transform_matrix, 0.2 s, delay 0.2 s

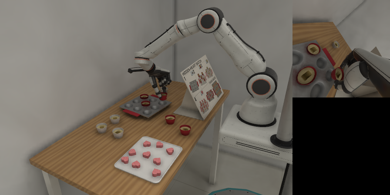R 616 -111 967, -31 -3 -95, 9 -100 1, 32, tips 21 29 177, 22 102 178, 9 63 94, -14 59 84, -31 57 76. Base. Camera -13 1084 1558, 48 -77 -42, -86 -51 -4
matrix: 0.948 0.087 -0.307 0.616 0.081 -0.996 -0.033 -0.111 -0.308 0.007 -0.951 0.967; gripper: 0.032; thumb: 0.021 0.029 0.177; index: 0.022 0.102 0.178; middle: 0.009 0.063 0.094; ring: -0.014 0.059 0.084; little: -0.031 0.057 0.076
base: 0.000 0.000 0.000

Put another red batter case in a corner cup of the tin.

matrix: 0.948 0.087 -0.307 0.618 0.081 -0.996 -0.032 -0.110 -0.308 0.005 -0.951 0.937; gripper: 0.017; thumb: 0.023 0.034 0.176; index: 0.022 0.098 0.177; ring: -0.015 0.059 0.084; little: -0.030 0.057 0.077
